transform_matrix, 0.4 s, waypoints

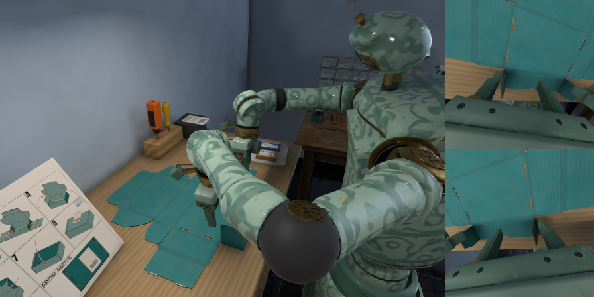R 464 53 95, 3 20 -98, -9 -98 -20, 71. L 484 228 95, -1 -21 -98, -8 -97 21, 72. Base. Camera 310 728 576, 26 -83 -49, -95 -30 -1
right matrix: 0.996 -0.088 0.029 0.464 -0.092 -0.975 0.202 0.053 0.010 -0.203 -0.979 0.095; gripper: 0.071
left matrix: 0.997 -0.082 -0.014 0.484 -0.083 -0.975 -0.207 0.228 0.003 0.207 -0.978 0.095; gripper: 0.072
base: 0.000 0.000 0.000

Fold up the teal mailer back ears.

right matrix: 0.999 -0.037 -0.006 0.555 -0.037 -0.996 0.078 -0.006 -0.009 -0.078 -0.997 0.067; gripper: 0.072
left matrix: 0.990 -0.137 -0.026 0.584 -0.139 -0.988 -0.068 0.272 -0.016 0.071 -0.997 0.066
